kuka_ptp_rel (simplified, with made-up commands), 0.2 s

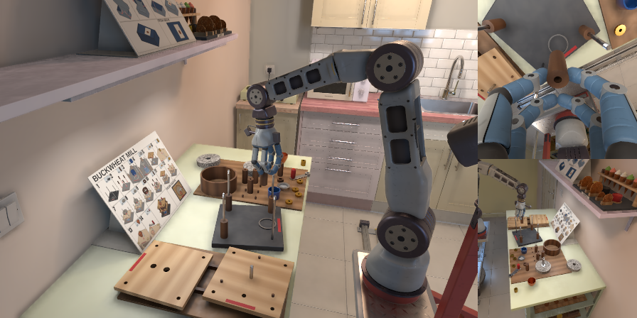R joints 21 10 105 0 73 97, 695 -156 244, -13 6 -99, -48 -88 1, 19, tips 19 -17 147, 18 18 147, -18 7 143, -18 -7 143. Torso joints 388. Base. Camera 550 812 746, 22 -88 -43, -97 -25 1

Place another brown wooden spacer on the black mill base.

PTP_REL {A1 -3.95, A2 -5.28, A3 3.19, A4 0.42, A5 2.31, A6 1.03}
GRIP(4.7)
